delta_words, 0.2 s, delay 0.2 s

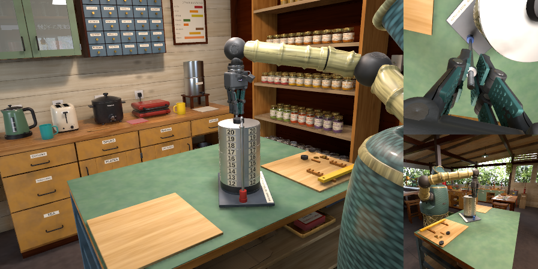R 126 236 1170, -1 100 0, -89 -1 -46, 12. Camera 529, -2 27 96, 100 6 0

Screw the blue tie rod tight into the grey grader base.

R right 0 cw 48 close 12
